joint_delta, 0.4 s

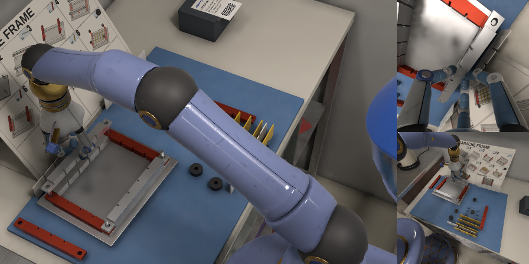R joints 0 53 -11 64 9 69 -7, 633 -53 880, -8 0 -100, 100 -5 -8, 13, tips 0 -22 146, 6 9 142, -7 9 142. Torso joints 503. Base. Camera 6 505 1912, 31 -55 -78, -88 -48 -2

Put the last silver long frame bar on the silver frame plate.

R500499500503500497499487t500516493i493491495m506491495 B500500500
